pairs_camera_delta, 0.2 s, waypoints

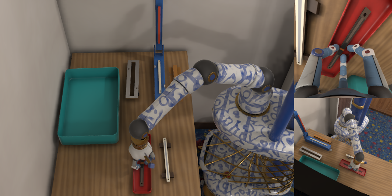R -24 264 1582, 2 60 80, -100 0 2, 25, tips 0 -20 148, 17 11 147, -17 11 148. Camera 1448, -2 -60 -80

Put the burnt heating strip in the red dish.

position x=+0 y=-9 z=-11 rotation rx=+0.0 ry=-0.1 rz=+0.0 grip=+15 thumb thumb_x=+0 thumb_y=-8 thumb_z=-2 index index_x=+7 index_y=+3 index_z=-1 middle middle_x=-6 middle_y=+2 middle_z=-1
